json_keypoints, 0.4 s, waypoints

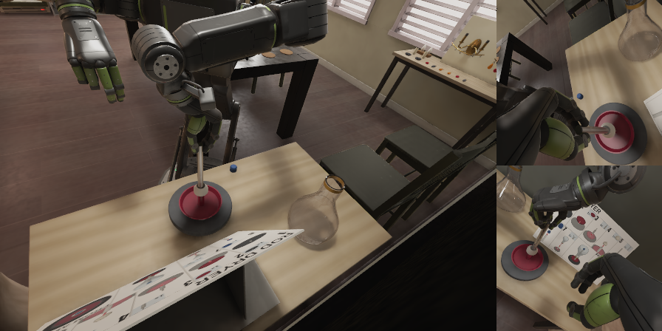R 445 -56 1087, 0 -1 -100, 74 67 -1, 19, tips 15 30 124, 24 64 125, 6 64 125, -10 40 66, -21 39 59. L 482 151 1013, 17 -12 -98, 80 -57 21, 7, tips 16 -35 124, 23 -57 125, 6 -57 125, -10 -42 56, -22 -42 51. Base. Camera 869 276 1379, -70 -1 -71, -15 98 13
{"right": {"points": [445.4, -54.3, 1207.1, 430.5, -68.8, 1087.3, 459.8, -42.4, 1087.0], "thumb": [15.2, 29.7, 124.1], "index": [24.0, 64.1, 125.2], "middle": [6.3, 64.2, 125.3], "ring": [-9.9, 39.9, 65.7], "little": [-21.3, 38.9, 59.4]}, "left": {"points": [461.5, 165.4, 1130.7, 492.5, 143.2, 1016.1, 470.8, 158.5, 1010.5], "thumb": [15.7, -35.0, 123.5], "index": [23.5, -56.7, 124.7], "middle": [5.9, -57.4, 125.0], "ring": [-10.4, -42.3, 56.2], "little": [-22.0, -41.6, 51.0]}, "base": [0.0, 0.0, 0.000]}

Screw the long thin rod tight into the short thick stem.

{"right": {"points": [444.8, -54.5, 1207.6, 429.8, -69.3, 1087.8, 459.5, -42.6, 1087.4], "thumb": [15.4, 29.8, 124.1], "middle": [6.2, 63.4, 125.6], "ring": [-9.9, 39.8, 65.7], "little": [-20.7, 38.7, 59.2]}, "left": {"points": [479.1, 176.6, 1131.8, 482.5, 142.5, 1016.4, 480.4, 161.9, 1012.3], "thumb": [16.7, -51.0, 117.6], "index": [21.8, -48.7, 121.7], "middle": [5.6, -48.0, 120.3], "ring": [-10.2, -42.1, 56.2], "little": [-21.2, -40.8, 51.7]}, "base": [0.1, 0.0, 0.000]}
